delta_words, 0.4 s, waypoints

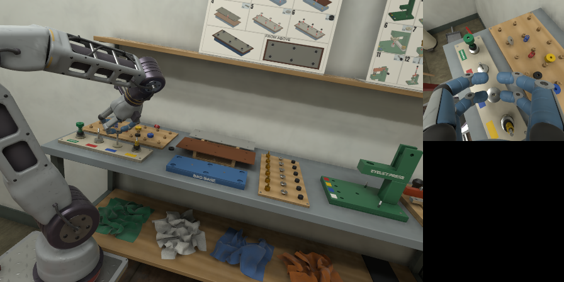R -280 314 800, -49 80 36, 60 0 80, 12, tips 18 -15 129, 18 13 128, -18 18 130, -18 -18 130. Base. Camera 379, 6 36 93, 99 -15 0

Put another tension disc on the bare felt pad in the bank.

R down 17 tipaway 0 close 1t500500500i500499500m500495498r500505498 B500500500
